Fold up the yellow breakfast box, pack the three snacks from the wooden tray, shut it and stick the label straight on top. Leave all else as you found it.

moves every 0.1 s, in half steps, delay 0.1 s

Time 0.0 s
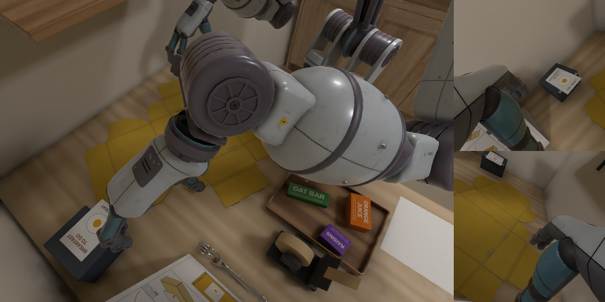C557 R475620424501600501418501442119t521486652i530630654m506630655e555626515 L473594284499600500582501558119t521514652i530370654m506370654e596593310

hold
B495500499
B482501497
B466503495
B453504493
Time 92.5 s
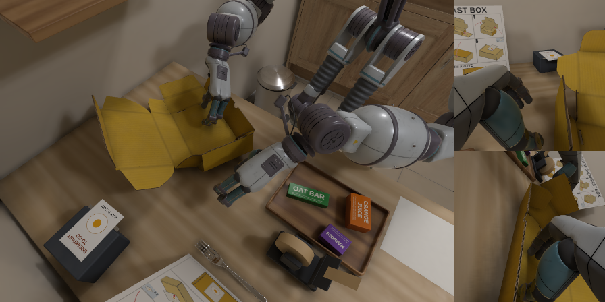C557 R485646384456589487521496402059t517520653i527597653m506601654e532626519 L503634317449584520556514581062t522483653i530401654m506401654e656623342

R487476502501516492500t504490500i502509501m500507500 L566388511479518486500t500490500i500510500m500509500e547434423
R485454501490532486500t501492500i502509500m500506500 L564398530479518486500t500489500i500511500m500510500e537438433
R488450504482544479500i501505500m500504500 L545428570479518486500t500498499i500501500m500501500
R487456508477550475500 L520462609479518486500t501487497i500508499m500505499
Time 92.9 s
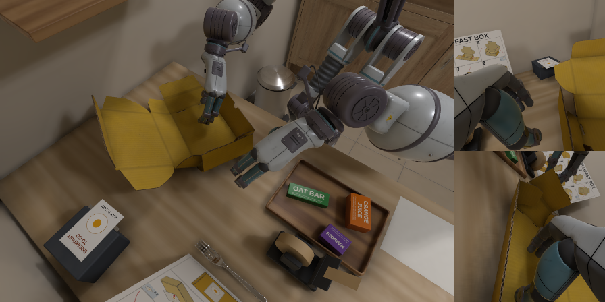C557 R483641385461592490510493401077t521510653i529607654m506607654e533627516 L515615320458590513566519573042t522474654i530411654m506410654e664612329

R481468512477554475500 L498494633479518486500t499500500i500502500m500502500
R475472516477554477500 L489506636480518484500t499499501i500503501m500504501
R473480522475554476500 L484512637480518484500t500499500i500501500m500501500e427530527
R471486528475552476500 L483518634479518486500t501482496i500512497m500506498e421530531
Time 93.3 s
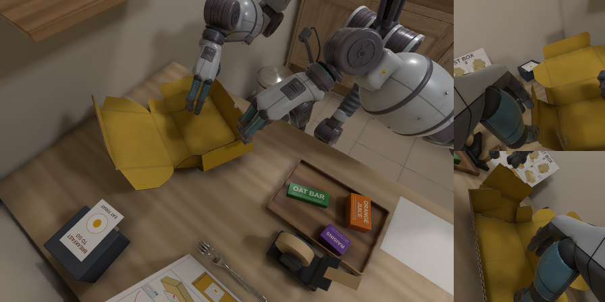C557 R480632387474596486471479407081t521508653i530609655m506608655e546634510 L517611344468595504576523561035t521469653i530415654m506414654e656615331

R469492531475552476500e562520476 L477536628479518486500t500499500i500501500m500502500e424532538
R469494533477552477500e541512492 L467554620481518487500t500496500i500504500m500503500e427534548
R465494538478548477500e515502512 L460570609487514489500t499508502i500494501m500499501e439536557
R463494538482542481500e508500513 L461576596492508493500e455534560
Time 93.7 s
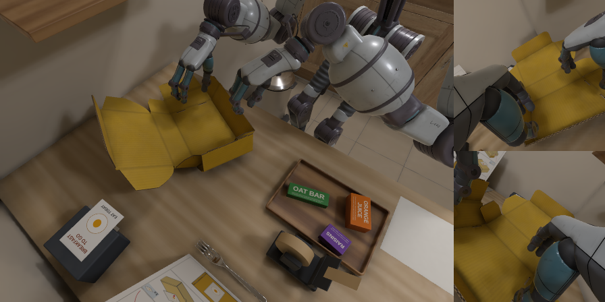C557 R474629392485596477435472429081t521508653i530609655m506608655e558638505 L512617369477597492585524547023t522462652i530420654m506417654e641621338

R473498526489526490500 L474552559i500496501
L492520523500502500500m500499500
Lt500501500
L503502497
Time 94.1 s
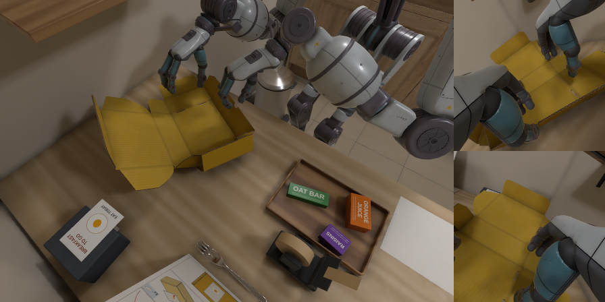C557 R469628397488595470420473447081t521508653i530609655m506608655e559638506 L507627383480597489587523543030t521467653i530416655m506417654e634626347

hold
hold
hold
R500504500 L504498501
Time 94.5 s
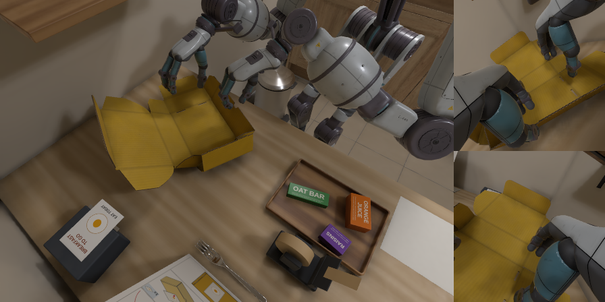C557 R469628397488595471420473446081t521508653i530609655m506608655e559638506 L507628382479597490587523543031t521467653i530416655m506416654e634626347

hold
L501498503
hold
hold
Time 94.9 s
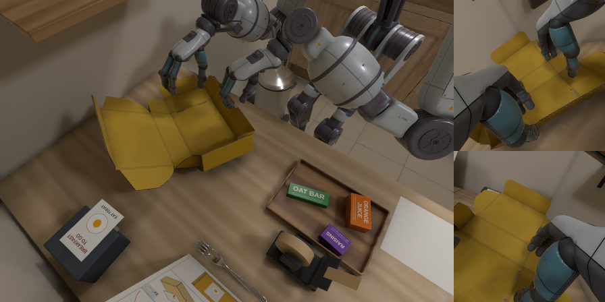C557 R469629397488595471420473446081t521508653i530609655m506608655e559638506 L508627383479597490587523543031t521467653i530416655m506416654e634626347

L498516499i500502500
L495530496t500496500i500505500m500504500
L493538495i500506500
L491536495t500496500i500506500m500505500
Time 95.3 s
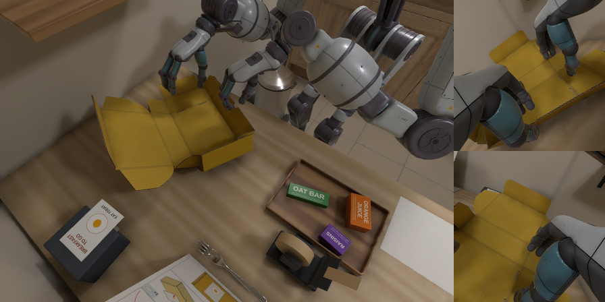C557 R469629397488595471420473446081t521508653i530609655m506608655e559638506 L507630383480597490587523543028t521467653i530418655m506417654e635626347

L492536497t500497500i500506499m500505500
L492534497t500497500i500506499m500505500
L496522499t500497500i500505500m500505500
Lt500496500i500504500m500505500e501498496
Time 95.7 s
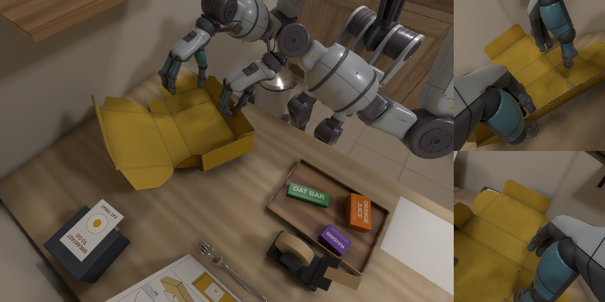C557 R469629397488595471420473446081t521508653i530609655m506608655e559638506 L505637382480597490587523543016t521462653i530426654m506424654e637627349

Lt500496500i500504500m500505500
Lt500496500i500499500m500505500
Lt500496500i500499500m500505500
Lt500496500m500505500
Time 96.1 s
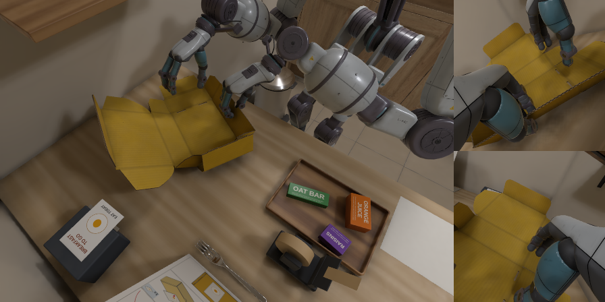C557 R469629397488595471420473446081t521508653i530609655m506608655e559638506 L505638381479597490587523543007t521457653i530430655m506430655e638627348

Lt500496500m500499500
Lt500498499i500502499m500501499
Lt501492497i500506498m500504498
Lt501487495i500509497m500507497
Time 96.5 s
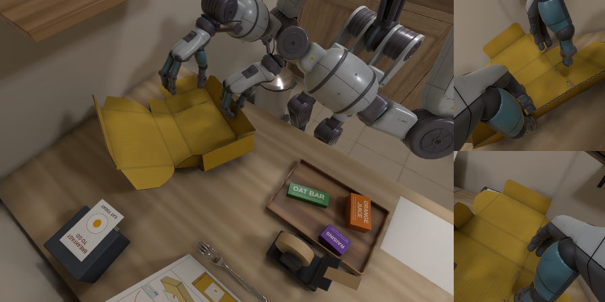C557 R469629397488595471420473446081t521508653i530609655m506608655e559638506 L505638382479597490587523543004t521454653i530429654m506431655e638627348

Lt501485495i500509497m501507497
Lm501507497
hold
hold
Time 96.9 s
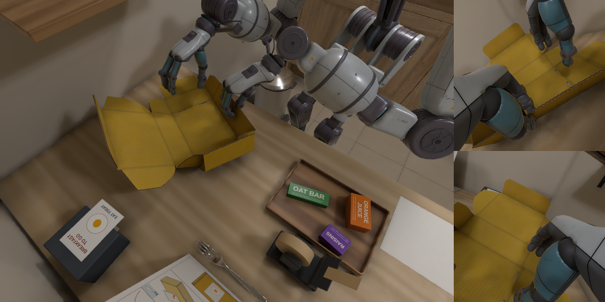C557 R469629397488595471420473446081t521508653i530609655m506608655e559638506 L505638382479597490587523543000t522452652i530433653m506433654e638627348

L502500501
hold
hold
hold
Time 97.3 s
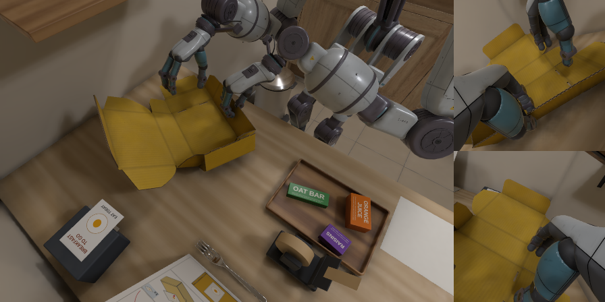C557 R469629397488595471420473446081t521508653i530609655m506608655e559638506 L505638382479597490587523543000t522452652i530433653m506433654e638627348

L520502492
L542502485500498500500
L554500481
L554500481500498500500
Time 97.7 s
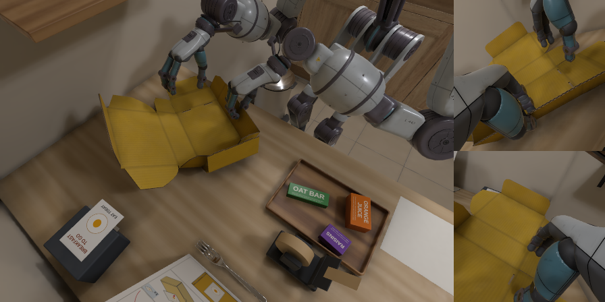C557 R469629397488595471420473446081t521508653i530609655m506608655e559638506 L510638380479597489587523544000t522452652i530433653m506432655e642626347

L551500482501496498500e550486480
L549502482e548484479
L549502482e552484481
L551502482500498500500e555484484
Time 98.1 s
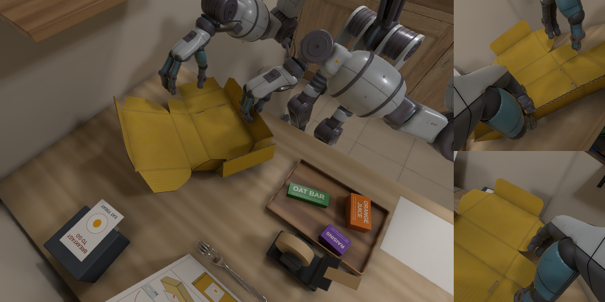C557 R469629397488595471420473446081t521508653i530609655m506608655e559638506 L521638376479597489586523545000t521452652i530433653m506432655e653623343

L553502483e555482484
L552502480501496498500e553480483
L551502482501496498500
L547500483
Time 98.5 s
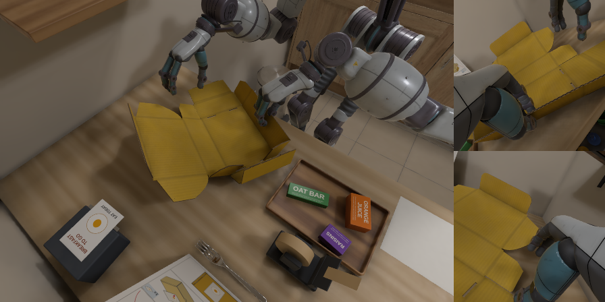C557 R469629397488595471420473446081t521508653i530609655m506608655e559638506 L532638373479597489586523546000t521452652i530434653m506432655e664620339

L529502489
L512502496
hold
hold
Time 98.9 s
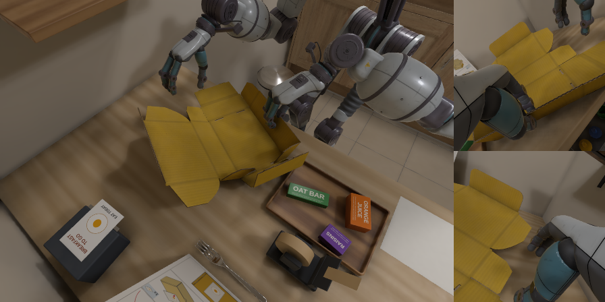C557 R469629397488595471420473446081t521508653i530609655m506608655e559638506 L537638371480597489585523547000t521452652i530433653m506432655e672616337

Lt502490497i499505498m500506497
Lt501497499i500502499m500502499
Lt500501500i500499500m500499500
hold
Li500499500m500499500
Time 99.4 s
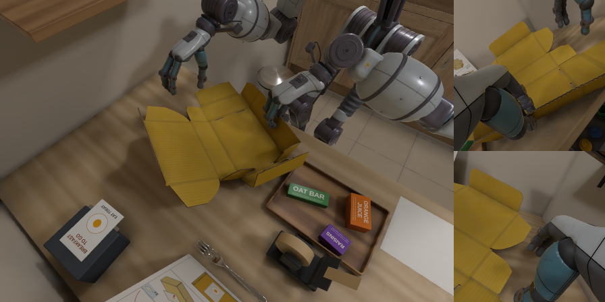C557 R469629397488595471420473446081t521508653i530609655m506608655e559638506 L537638371480597489585523547001t521454653i530433653m506431655e672616337

Lt500501500i500499500m500499500
Lt500503500i500497500m500497500
Lt500508500i500492501m500490500
Lt500510500i500488501m500488500
Lt500512501i500487501m500488500
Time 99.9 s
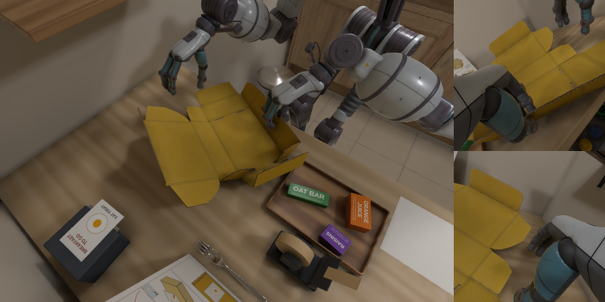C557 R469629397488595471420473446081t521508653i530609655m506608655e559638506 L537638371480597489585523547014t521460653i530426654m506424655e672616337

Lt500512501i500487501m500490500
Lt500512500i500488500m500490500
Lt500511500i500488500m500490500
Lm500492500
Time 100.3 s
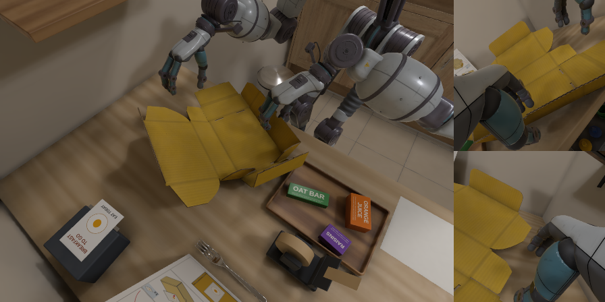C557 R469629397488595471420473446081t521508653i530609655m506608655e559638506 L537638371480597489585523547044t521474653i530410655m506410655e671616337

Li500496500
hold
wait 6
L500494500
L508462503
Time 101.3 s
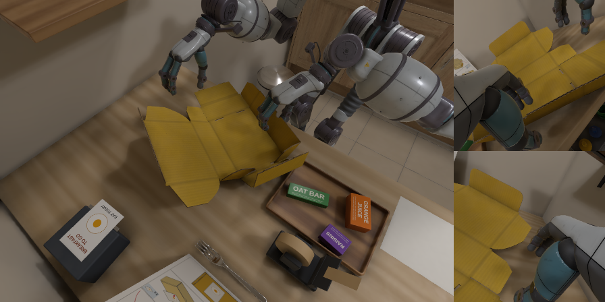C557 R469629397488595471420473446081t521508653i530609655m506608655e559638506 L537638371480597489585523547056t521480653i530404655m506404655e671616337

L509430503500502500500e481492482
L490428486495518496500e467470450
L465448462491536490500e459444419
L453464449488550487500e462422401
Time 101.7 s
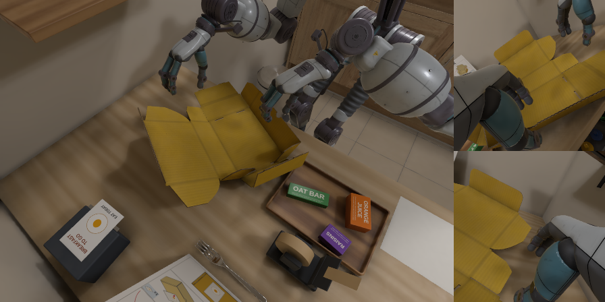C557 R469629397488595471420473446081t521508653i530609655m506608655e559638506 L537627371480597489588523543056t521480653i530404655m506404655e668614333

L452470451486560486500
L453478453486564484500
R501498503 L453484453486564484500
L456502456486564486500
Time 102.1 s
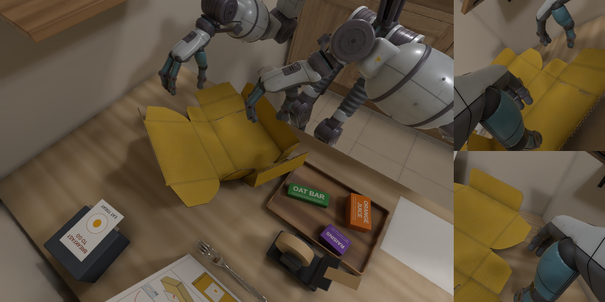C557 R469629397488595471420473446081t521508653i530609655m506608655e559638506 L528621361485598485599516503056t521480653i530404655m506403655e660598314

L459524460486564486500
L475552470488558487500
L490568481491548490500
L501552492496528494500
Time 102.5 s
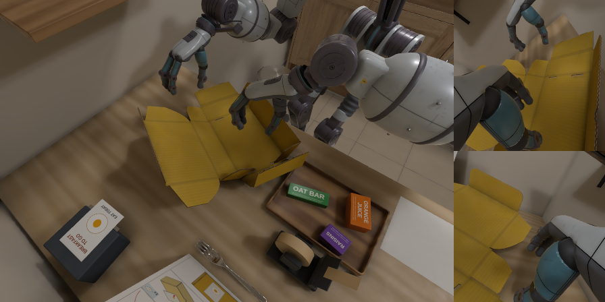C557 R469629397488595471420473446081t521508653i530609655m506608655e559638506 L520625353487597480591504459056t521480653i530404655m506403655e653585304

hold
hold
hold
L502540507500508500500
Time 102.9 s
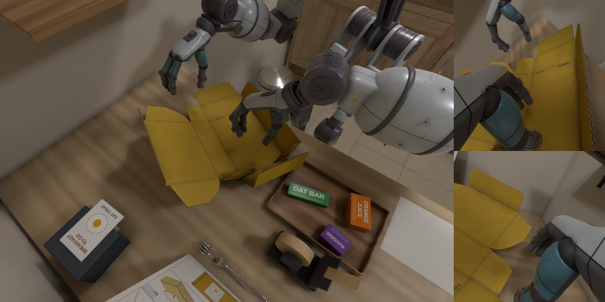C557 R469629397488595471420473446081t521508653i530609655m506608655e559638506 L520631352487597480586501448056t521480653i530404655m506403655e652584303

L502572511500514500500
L504568512
L501536503500504500500
L502522501
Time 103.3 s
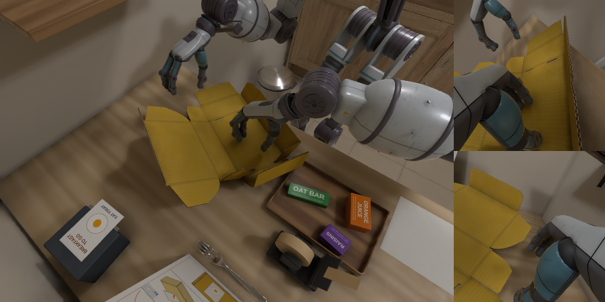C557 R469629397488595471420473446081t521508653i530609655m506608655e559638506 L520641353486597480582501443056t521480653i530404655m506403655e653587305

L500520500
L503524499
L501530498
L501530496
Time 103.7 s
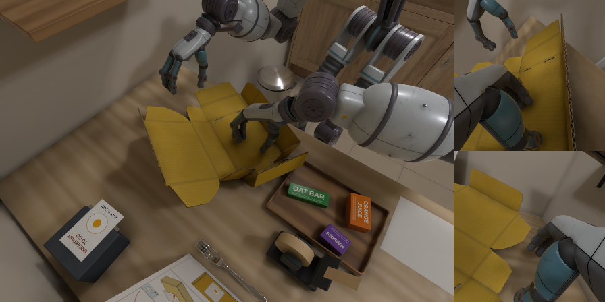C557 R469629398488595471420473446081t521508653i530609655m506608655e559638507 L520643354484597481582502443055t521480653i529405654m506403655e654588306

Lt501500500
Li501497502
Li502496502
R495504496501500496500
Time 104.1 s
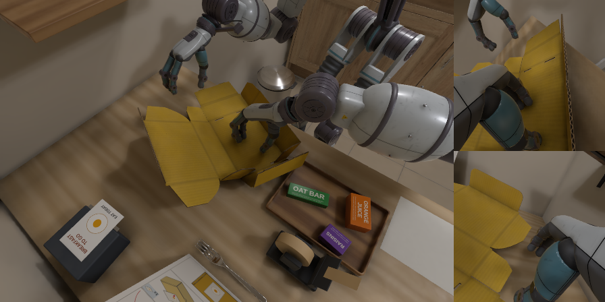C557 R470629398488595471420473446081t521508653i530609655m506608655e559638507 L520643354484597482582503443055t520481653i529406654m506403655e654588306

R486524497506506483500 Lt502499500i502495501
R481546495513512469500e454490475 Li502494501
R483558489519514460500e432484475
R489554483520514463500e442484462
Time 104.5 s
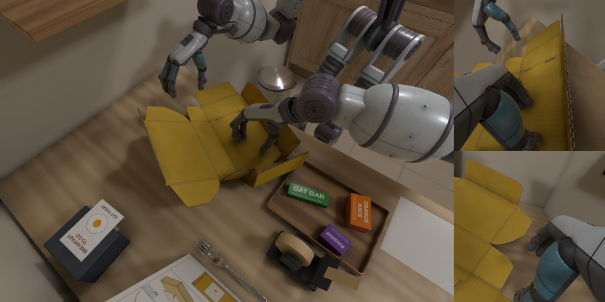C557 R469634398497597475416485449081t521508653i530609655m506609655e556637503 L520643354483597482582503443055t521480653i529406654m506403655e654588306

R506538460515510469500e457488448 Li502494502
R524518441509506480500e459486460 Lt502499501i502493502
R538506461e479494492
R547500500e510504519 Lt502499500i502492501
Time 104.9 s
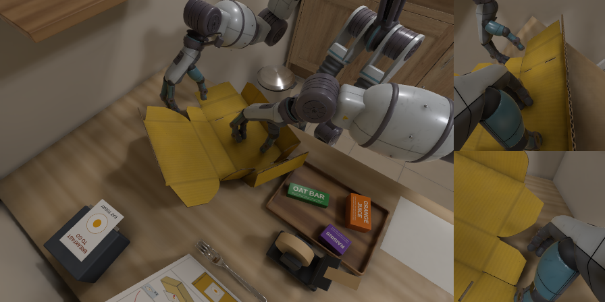C557 R471641391517597485411509455081t521508653i530609655m506609655e545634495 L520643354483597482582504443055t521481653i530406655m506403655e654588306

R563484525 Li502492501
R571466526 Li502491501
R569468510494502506500
R560476492489504513500i500497500 Li502490501
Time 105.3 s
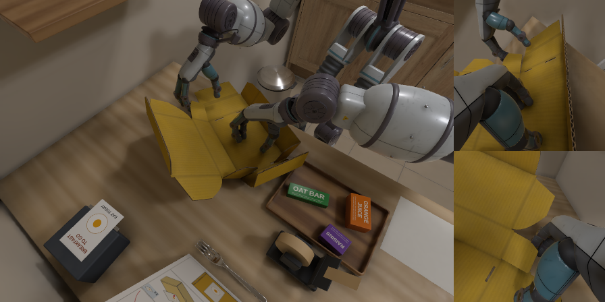C557 R483638394517597485411509456082t521508653i530611654m506609655e550636500 L520643354483597482582504443055t521480653i530406655m506403655e654588306

R551486472486504516500e544510518
R544492454486504516500i501497500e517502523
R540504449490502509500e506500506 Li502490501
R536514447e508504484
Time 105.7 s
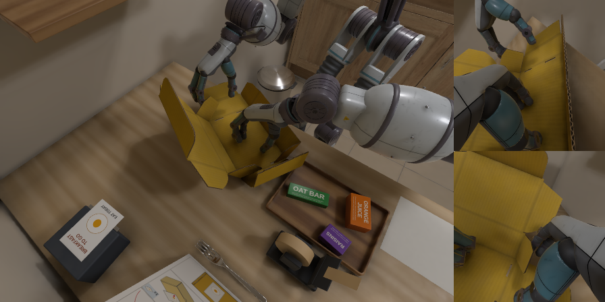C557 R494634389506597476409495459081t521508653i529609654m506609655e558638504 L520643354483597482582504443055t521480653i530405655m506403655e654588306

R529522449e494502483 Li502489501
R520528452e475496493
R506530460e479494494 Li502489501
R499526472e495498492 Lt502501501i502489500
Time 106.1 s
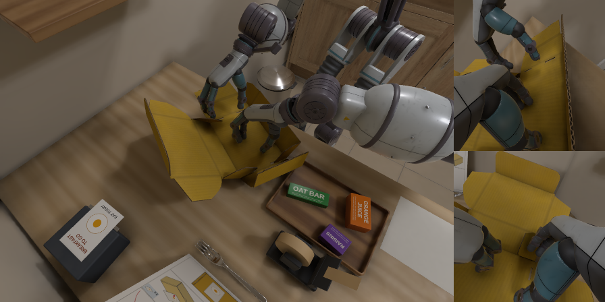C557 R501637379504597474409493459080t521508653i530607654m506609655e557638502 L520643354483597482582504443055t521479653i530405655m506403655e654588306

R491498514e496498516
R489472549e492496540
R487472546i500501501e491496537 Li502489501
R492490521 Lt502503500
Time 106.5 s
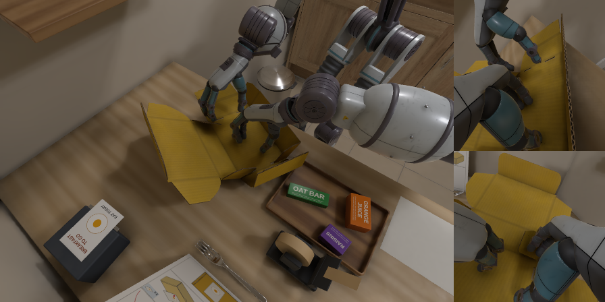C557 R501637381504596474409493459080t521508653i530607654m506609655e555637504 L520643353484597481582502443054t521478653i530404654m506403655e654588306

Ri499501500
hold
hold
hold
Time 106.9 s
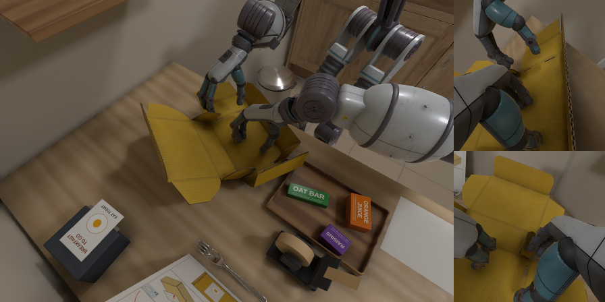C557 R500635383505596474409493459081t521508653i530608655m506609655e554637506 L520643354484597482582503443055t522479653i530404654m506403655e654588306

R495502496 Lt502503501
Li502488502
R495504496i501501500
Lt502504500
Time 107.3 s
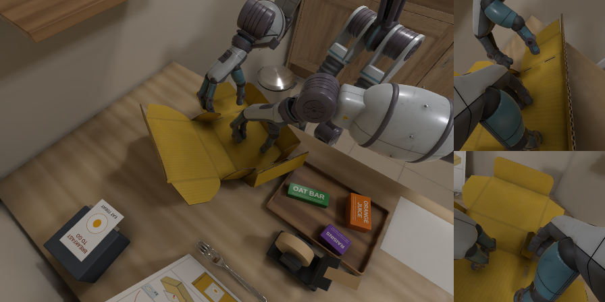C557 R500635383505596474409493459081t521508653i529608655m506609655e554637506 L520643354484597481582503443055t522479653i530405654m506403655e654588306

Li502487501
hold
R494504523t500504500i500497500m500497500
R487508570501500498500t500508500i500494500m500493500 Li502486501
